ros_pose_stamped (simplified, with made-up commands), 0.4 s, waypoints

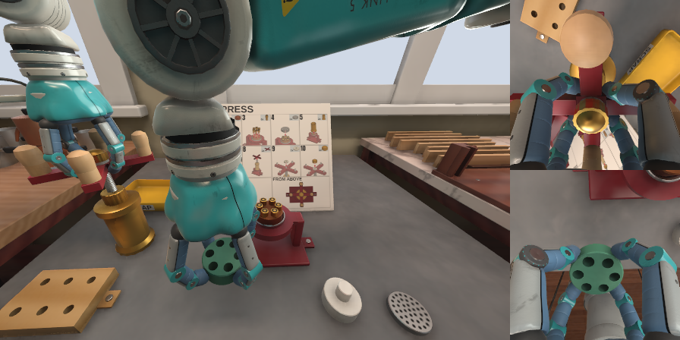R 301 39 117, 1 -2 -100, -70 -72 0, 44, tips 0 -28 122, 30 0 123, 0 29 122, -27 0 122. L 423 257 181, 0 -1 -100, 22 97 -1, 29, tips 0 19 122, 23 0 122, 0 -23 122, -19 0 122. Base. Head 0 28. Camera 169 0 308, 88 0 -47, 0 -100 0
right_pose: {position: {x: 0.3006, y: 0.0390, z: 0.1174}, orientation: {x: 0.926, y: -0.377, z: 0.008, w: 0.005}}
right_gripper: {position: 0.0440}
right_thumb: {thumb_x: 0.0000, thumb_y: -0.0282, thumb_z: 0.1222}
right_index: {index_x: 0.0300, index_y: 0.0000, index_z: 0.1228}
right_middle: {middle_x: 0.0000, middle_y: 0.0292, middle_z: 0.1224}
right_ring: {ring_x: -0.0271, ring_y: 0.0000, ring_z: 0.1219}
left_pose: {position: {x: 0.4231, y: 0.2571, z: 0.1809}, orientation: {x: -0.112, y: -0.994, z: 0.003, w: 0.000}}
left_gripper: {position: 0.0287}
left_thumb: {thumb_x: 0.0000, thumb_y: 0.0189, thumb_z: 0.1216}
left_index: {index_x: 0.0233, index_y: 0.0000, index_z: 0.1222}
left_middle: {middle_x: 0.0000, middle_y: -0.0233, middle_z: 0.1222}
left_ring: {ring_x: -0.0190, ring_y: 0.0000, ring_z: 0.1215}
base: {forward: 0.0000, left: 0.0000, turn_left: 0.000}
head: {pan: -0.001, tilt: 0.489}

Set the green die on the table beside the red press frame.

right_pose: {position: {x: 0.2913, y: 0.0685, z: 0.0439}, orientation: {x: 0.926, y: -0.377, z: 0.008, w: 0.003}}
right_gripper: {position: 0.0291}
right_thumb: {thumb_x: 0.0000, thumb_y: 0.0068, thumb_z: 0.1001}
right_index: {index_x: -0.0185, index_y: 0.0000, index_z: 0.0841}
right_middle: {middle_x: 0.0020, middle_y: -0.0178, middle_z: 0.0864}
right_ring: {ring_x: 0.0173, ring_y: 0.0000, ring_z: 0.0881}
left_pose: {position: {x: 0.4228, y: 0.2568, z: 0.1835}, orientation: {x: -0.112, y: -0.994, z: 0.004, w: 0.000}}
left_gripper: {position: 0.0139}
left_thumb: {thumb_x: 0.0020, thumb_y: -0.0081, thumb_z: 0.1035}
left_index: {index_x: -0.0237, index_y: -0.0050, index_z: 0.0722}
left_middle: {middle_x: 0.0050, middle_y: 0.0237, middle_z: 0.0712}
left_ring: {ring_x: 0.0180, ring_y: -0.0080, ring_z: 0.0915}
